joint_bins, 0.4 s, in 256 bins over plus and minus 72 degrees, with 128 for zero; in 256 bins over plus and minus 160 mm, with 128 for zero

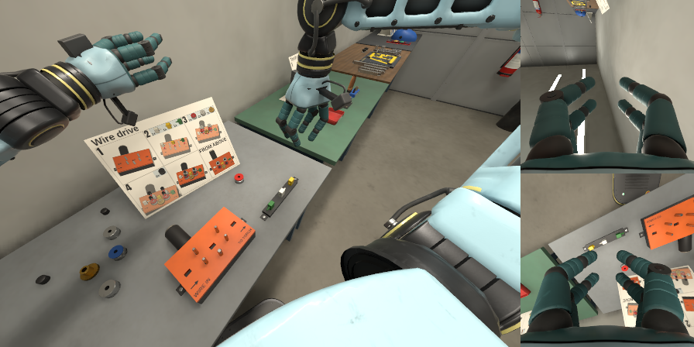R joints -2 134 20 115 -44 84 121, 378 -285 330, 0 0 -100, 0 100 0, 25, tips 19 -21 131, 19 20 131, -19 21 131, -19 -20 131. L joints 94 40 -77 105 41 -13 -36, 573 -46 483, 57 -81 10, 82 57 -2, 32, tips 19 24 131, 19 -24 131, -19 -24 131, -19 24 131. Torso joints 756. Base. Camera 123 -39 574, 58 -32 -75, -48 -88 0

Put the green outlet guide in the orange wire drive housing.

128 128 128 127 128 128 128 58 128 128 128 128 128 128 128 128 128 128 128 128 113 159 137 145 173 66 103 73 128 128 128 128 128 128 128 128 128 128 128 128 127 128 128 128
